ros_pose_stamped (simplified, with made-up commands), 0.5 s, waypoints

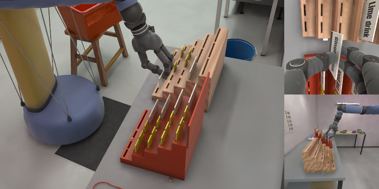R 783 -621 181, 38 -4 -92, 91 -18 38, 0, tips 0 -2 173, 15 19 180, -15 18 180. Base. Camera 938 -1644 1054, -16 71 -69, 98 18 -4
pose: {position: {x: 0.7833, y: -0.6205, z: 0.1810}, orientation: {x: 0.755, y: 0.626, z: 0.137, w: 0.139}}
gripper: {position: 0.0000}
thumb: {thumb_x: 0.0000, thumb_y: -0.0016, thumb_z: 0.1728}
index: {index_x: 0.0152, index_y: 0.0190, index_z: 0.1804}
middle: {middle_x: -0.0152, middle_y: 0.0176, middle_z: 0.1802}
base: {forward: 0.0000, left: 0.0000, turn_left: 0.000}

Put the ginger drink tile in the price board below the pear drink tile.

pose: {position: {x: 0.7066, y: -0.7208, z: 0.1063}, orientation: {x: 0.756, y: 0.624, z: 0.146, w: 0.133}}
thumb: {thumb_x: 0.0000, thumb_y: 0.0038, thumb_z: 0.1705}
index: {index_x: 0.0152, index_y: 0.0112, index_z: 0.1777}
middle: {middle_x: -0.0152, middle_y: 0.0065, middle_z: 0.1763}
